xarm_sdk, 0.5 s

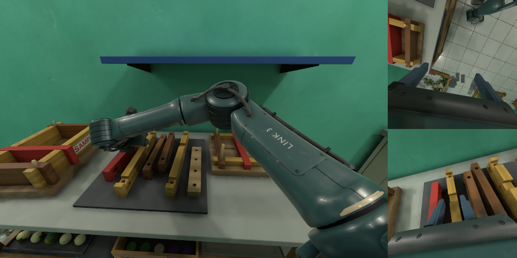R 616 -18 940, 71 -34 -62, -44 -90 0, 36. L 400 422 1156, 0 -1 -100, -94 34 0, 110. Base. Camera 113 -36 1239, 81 -34 -47, -39 -92 0
right.set_servo_cartesian([615.9, -18.5, 940.4, -179.7, -51.6, -26.0])
right.set_gripper_position(280)
left.set_servo_cartesian([400.3, 422.3, 1155.8, -179.8, -0.4, -109.7])
left.set_gripper_position(850)
base.move(0.0, 0.0, 0.0)

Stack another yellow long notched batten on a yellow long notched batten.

right.set_servo_cartesian([616.4, -17.7, 902.9, -179.7, -52.0, -26.0])
right.set_gripper_position(2)
left.set_servo_cartesian([400.6, 422.2, 1155.8, -179.8, -0.4, -109.7])
base.move(0.0, 0.1, 0.0)
